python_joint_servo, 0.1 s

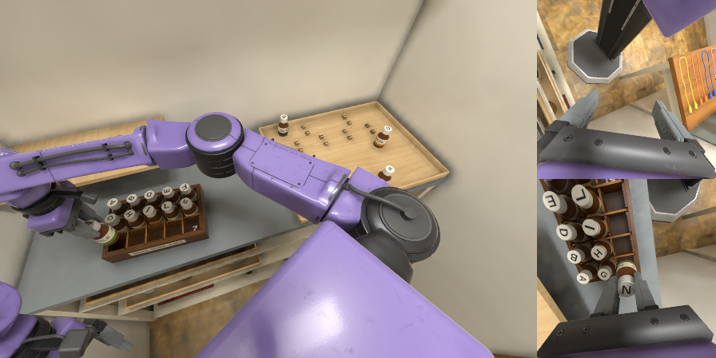R joints 94 -10 88 52 -50 -111 37, 531 114 163, -1 -1 -100, -88 48 0, 28. L joints 167 0 10 139 22 -68 66, 239 201 165, -50 1 -86, -54 78 32, 94. Torso joints 735. Base. Head -44 55. Camera 102 -48 640, 41 -40 -82, -69 -72 0
right.servo_j([1.633, -0.170, 1.543, 0.915, -0.868, -1.931, 0.639])
right.gripper.move(0.028)
left.servo_j([2.915, 0.000, 0.176, 2.424, 0.380, -1.190, 1.151])
left.gripper.move(0.094)
torso.move(0.735)
base.move(0.000, 0.000, 0.000)
head.move(-0.768, 0.963)

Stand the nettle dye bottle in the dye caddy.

right.servo_j([1.616, -0.178, 1.529, 0.905, -0.896, -1.897, 0.620])
right.gripper.move(0.000)
left.servo_j([2.914, 0.001, 0.174, 2.425, 0.379, -1.189, 1.150])
